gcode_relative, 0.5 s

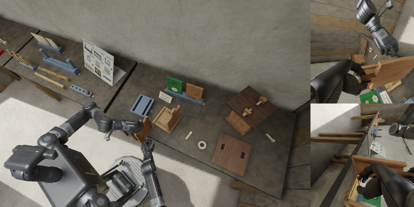R 416 -130 94, 76 8 -64, -10 99 0, 13, tips 15 33 124, 24 61 126, 6 61 125, -10 40 66, -21 39 60. L 439 -30 275, 70 12 -71, -17 99 0, 10, tips 15 -35 124, 23 -61 125, 6 -60 125, -10 -43 56, -22 -42 51. Base. Camera 332 -444 1251, 25 39 -89, 67 -73 -13

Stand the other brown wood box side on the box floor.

T2 G91 G1 X18.5 Y6.5 Z-8.8 A0.5 B-0.3 C-2.0 S0.0
